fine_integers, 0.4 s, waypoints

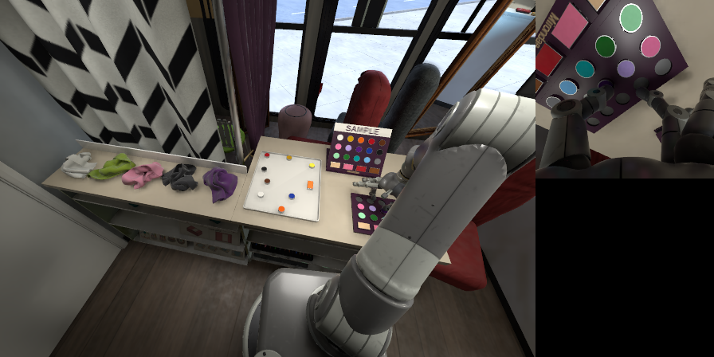R 512 -285 45, 3 3 -100, 78 63 4, 38, tips 0 -31 175, 30 124 157, 0 30 178, -30 118 163. Base. Camera 14 165 772, 62 6 -78, 10 -99 0
51162,-28467,4452,13428,28189,631,3752,0,-3085,17477,3034,12439,15711,0,2997,17824,-3034,11833,16251,0,0,0

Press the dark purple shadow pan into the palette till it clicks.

51208,-27484,5561,13380,28157,885,4057,0,-3386,17676,3034,12383,15781,0,3010,17817,-3034,12394,15683,2,-2,0
